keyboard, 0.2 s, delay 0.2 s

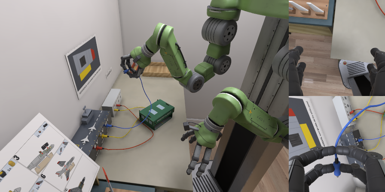R -89 356 735, -62 72 31, 60 69 -41, 0, tips 19 -8 131, 18 5 132, -18 11 130, -18 -12 130. L 159 545 398, -35 94 -2, 6 5 100, 126, tips 18 74 147, 18 -74 147, -18 -74 147, -18 74 147. Base. Camera 732, -1 57 82, 100 3 0

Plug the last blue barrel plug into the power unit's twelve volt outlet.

R> a6 f23 w40 k4 e11 j3
